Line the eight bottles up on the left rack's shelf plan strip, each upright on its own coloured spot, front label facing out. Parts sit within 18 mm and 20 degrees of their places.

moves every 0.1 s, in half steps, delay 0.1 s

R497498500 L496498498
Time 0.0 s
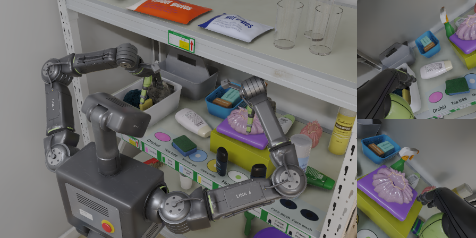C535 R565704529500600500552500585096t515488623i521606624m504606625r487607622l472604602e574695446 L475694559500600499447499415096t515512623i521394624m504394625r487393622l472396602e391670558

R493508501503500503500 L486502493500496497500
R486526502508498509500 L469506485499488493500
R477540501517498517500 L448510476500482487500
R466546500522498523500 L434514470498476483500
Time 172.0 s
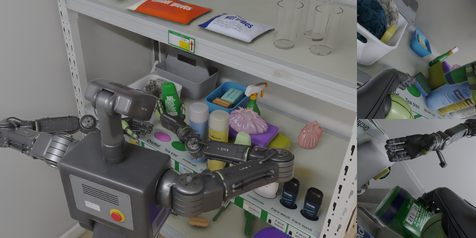C535 R492716564510472596401507512065t515510625i521591628m504590625r488589622l472591609e576714477 L464741565588516454458478412096t515509624i521398625m504398625r488397622l472398603e343718534

R510600500489506505500e491560494
R516594502489508505500e490554492
R517584500491508504500e490546492
R512568499494506502500e491538494
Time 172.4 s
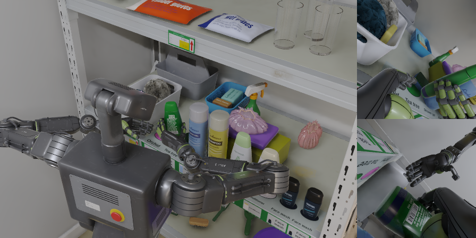C535 R494736565514480597401505516065t515510625i521591628m504590625r488589622l472591609e574723476 L464741565588516454458478412096t515509624i521398625m504398625r488397622l472398603e343718534

R505550497t500544488i499485501e491530497
R501524497
R501506497
hold
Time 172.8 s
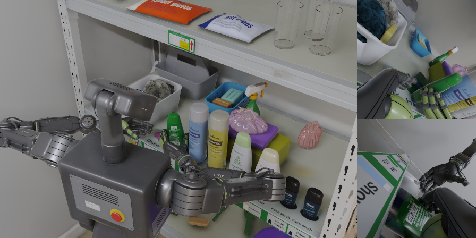C535 R495747565517482597402505518065t515510625i521591628m504590625r488589622l472591609e573730475 L464741565588515454458478412096t515509624i521398625m504398625r488397622l472398603e343718534

hold
hold
hold
R503496498
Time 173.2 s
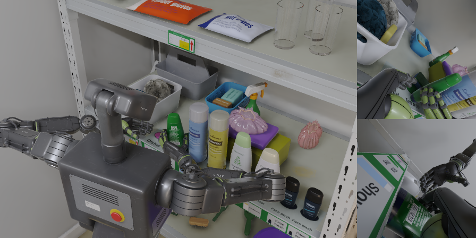C535 R495748565517482597402505518065t515510625i521591628m504590625r488589622l472591609e573730475 L464741565588516454458478412096t515509624i521398625m504398625r488397622l472398603e343718534

hold
R503494498501500502500
hold
hold
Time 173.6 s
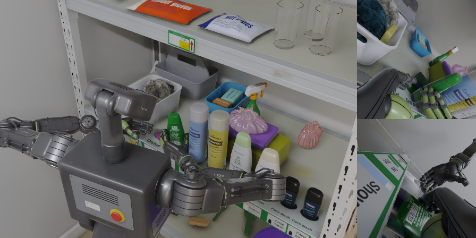C535 R496747565517482597402504518065t515510625i521591628m504590625r488589622l472591609e573730475 L464741565588515454458478412096t515509624i521398625m504398625r488397622l472398603e343718534

hold
R498494497499500503500
R498492497497500507500
R498498497
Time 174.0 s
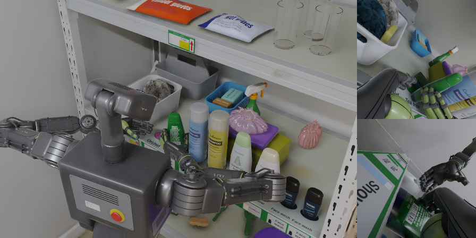C535 R495747565517483597402503518065t515510625i521591628m504590625r488589622l472591609e573730475 L464741565588515454458478412096t515509624i521398625m504398625r488397622l472398603e343718534

R501504497
R501508497
R501508497
R501508497
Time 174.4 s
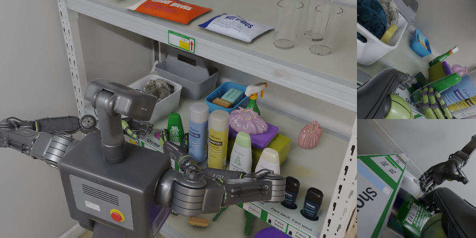C535 R495748565518484597402501518065t515510625i521591628m504590625r488589622l472591609e572731475 L464741565588515454458478412096t515509624i521398625m504398625r488397622l472398603e343718534

R501496497
hold
hold
hold
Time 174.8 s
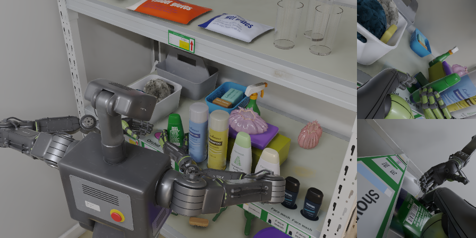C535 R495748565518484597402501518065t515510625i521591628m504590625r488589622l472591609e572731474 L464741565588516454458478412096t515509624i521398625m504398625r488397622l472398603e343718534

hold
hold
R501498497t501540490i500486501m501482498r500494500
Rt500519498i500494501m500492500r500497500
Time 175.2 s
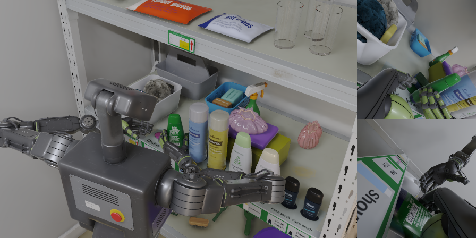C535 R495748565518484597402501518065t515510625i521591628m504590625r488589622l472591609e572731474 L464741565588515454458478412096t515509624i521398625m504398625r488397622l472398603e343718534

Rt500499500i500501500m500501500r500501500
R501496497t499498500i500502500m500502500r500503500l500502499
Rt499497500i500503500m500504500r500505500l500504498
Rt499484498i500506499m500513500r500511500l500510495
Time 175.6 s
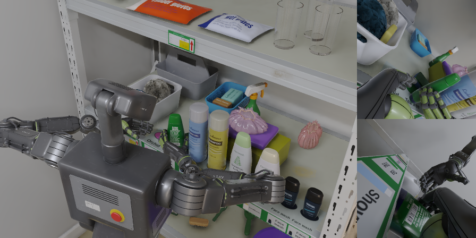C535 R495748565518484597402501518071t516507625i521594627m504592625r488590622l473591608e572731474 L464741565588516454458478412096t515509624i521398625m504398625r488397622l472398603e343718534

Rt499482498i500509498m500510500r500508500l500506498
Rt500488499m500502500r500504500l500503499
Rt500495499i500506498
Rt500501500m500497500
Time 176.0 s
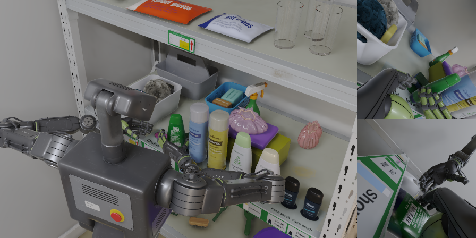C535 R495748565518484597402501518096t515491624i521602625m504602626r488600622l472599605e572731475 L464741565588515454458478412096t515509624i521398625m504398625r488397622l472398603e343718534

Rt500504500i501500500
Rt500503500i500497501
Rt500503501i500494501
Rt500501501 Lt500499500i500501500m500501500r500501500l500499499
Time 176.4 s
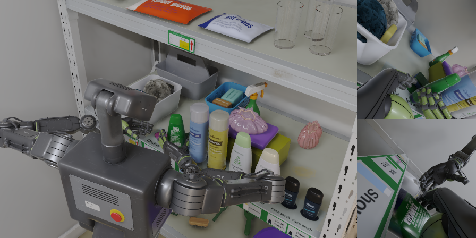C535 R495748565518484597402501518091t515494624i521603625m504599626r488600622l473599605e572731474 L464741565588515454458478412096t515509624i521398625m504398625r488397622l472398603e343718534

R495494486i500498500 L500496500506500501500t500486501i500512500m500512500r500512500l500506503
R490486471 L501492504517502503500i500512500
R484478455 L500488507527504504500t500489500i500510500m500511500r500511500
R482470445t500499500 L501482509537506504500t500491500i500510500m500511500r500511500l500509504
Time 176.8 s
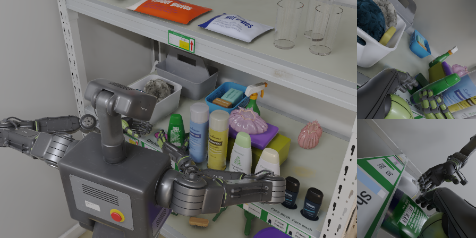C535 R494746561518484597402501518089t515495625i521599626m504599626r488600622l473599605e573731473 L464740566587520455457484411072t515496625i521409626m504409625r488408622l472403606e343718534

R478474435502494496500e510490483 L505478511541510503500t500496500i500503500m500502500r500506500l500510503
R474486426507486488500e515488475 L511472512546516503500t501479498i499511499m500506499r500505500l500511502
R477504434509480482500e516492470 L517470510547520502500t500498500i500503500m500503500
R483524451509476477500e511496470 L521468510546524500500t500497500i500503500l500502500
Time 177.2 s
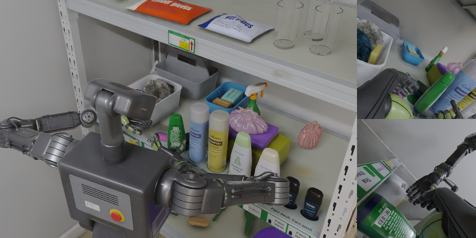C535 R488743547510481598401506512090t515494625i521599626m504599626r488600622l473599605e576729468 L465736569582536456449511414049t516482624i521420625m504416625r488416622l472415609e346722536

R490532468509478477500e510496476 L526468506544528497500t499507500i500498500
R494528480506482481500 L532468505541530496500
R495518489504488488500 L534468504540532495500i500499500
R499506496501494494500 L534468501538534496500
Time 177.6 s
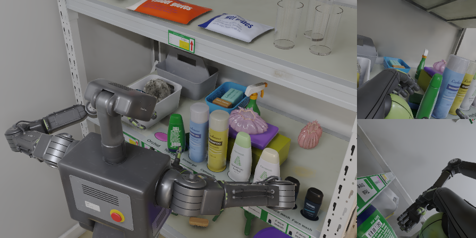C535 R485748541493475597402521498090t515494625i521599626m504599626r488600622l473599605e577728464 L471730570574549453434537435054t515487624i521419625m504418626r488417622l472416609e356731543

R501500497 L535468495537534497500
L536468492537536497500
L535472491537538497500
L534476489535538498500
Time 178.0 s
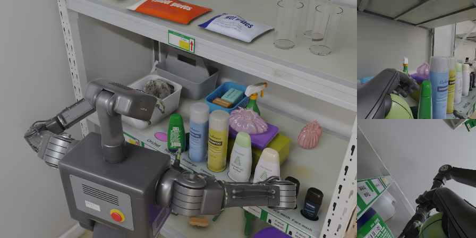C535 R485749541491475596403522497090t515494625i521599626m504599626r488600622l473599605e578728464 L478724570562561450422553467055t515488624i521418626m504418626r488417622l472416609e371736552

L530480487533538499500
L526482485533538499500
L523484484533538499500e563476532
L520488484533538502500
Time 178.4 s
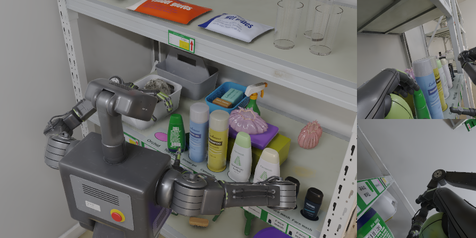C535 R485749541491475596403522497090t515494625i521599626m504599626r488600622l473599605e578728464 L484721567549573452418558504055t515488624i521418626m504418626r488417622l472416609e386733559

L517492486533538502500
L514494485533540502500
L511496488533540502500
L508496490533538502500
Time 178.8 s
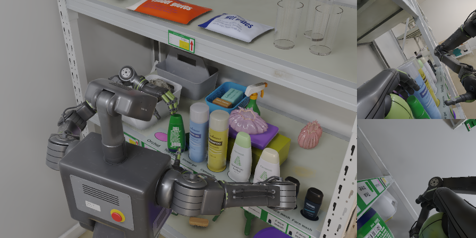C535 R485749541491475596403522497090t515494625i521599626m504599626r488600622l473599605e578728464 L487720565536583457423553537055t515488624i521418626m504418626r488417622l472416609e396728563

L505496494533538499500
L502496496533540499500
L501496497532540497500
L502494499531540496500
